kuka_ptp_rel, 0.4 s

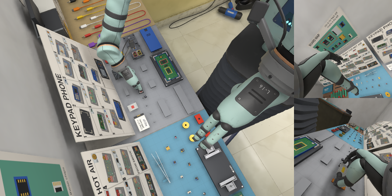R joints 76 63 -127 74 -16 55 64, 404 -328 30, -29 10 -95, 34 94 0, 19, tips 14 17 91, 14 60 92, 5 37 57. L joints 126 38 -87 90 120 -95 108, 471 -29 463, 0 0 -100, -100 0 0, 81, tips 13 10 103, 18 -89 104, 3 -90 105. Torso joints 355. Base. Camera 614 -52 799, -23 -25 -94, -71 70 -1

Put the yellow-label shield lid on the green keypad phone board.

R: PTP_REL {A1 0.06, A2 9.53, A3 -0.65, A4 21.97, A5 -0.92, A6 -16.94, A7 4.81}
R: GRIP(16.0)
L: PTP_REL {A1 0.02, A2 0.01, A3 0.03, A4 -0.16, A5 0.07, A6 -0.05, A7 -0.14}
